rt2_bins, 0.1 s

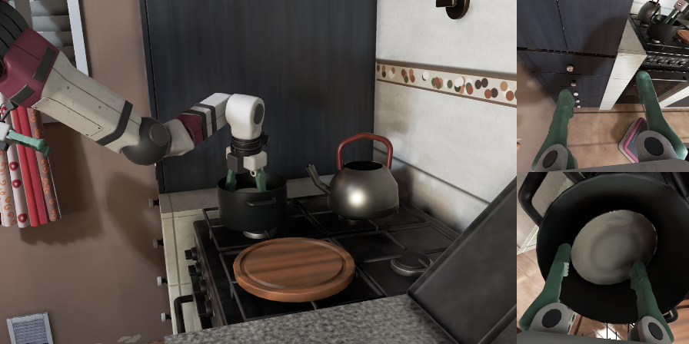R 546 -336 952, 13 14 -98, -20 -97 -17, 95. L 487 309 1025, 55 -72 -43, -61 -70 37, 100. Camera -338 -926 1326, 81 51 -28, 52 -85 -4

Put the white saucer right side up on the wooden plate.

0 128 127 129 116 129 130 13 128 128 128 128 128 128 0
